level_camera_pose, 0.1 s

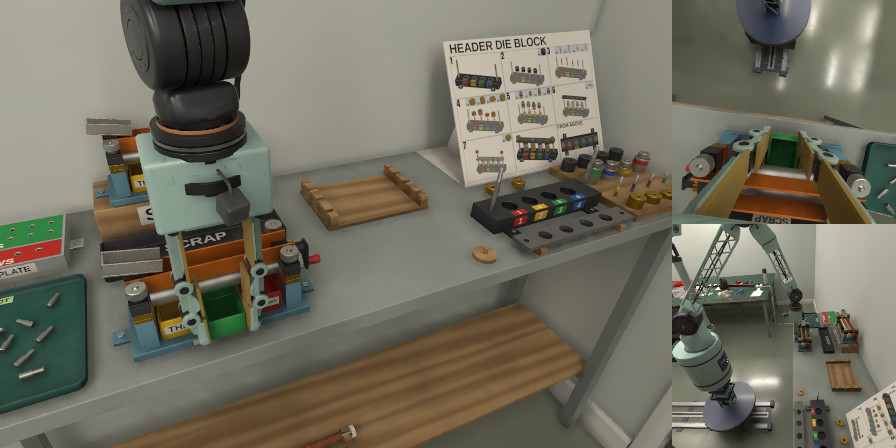R -128 427 423, 0 100 0, -91 0 -42, 49. Base. Camera 472, 2 56 83, 100 -3 0
R468607356500600500409500458049 B500500500

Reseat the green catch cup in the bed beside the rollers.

R469606355500600500409500458044
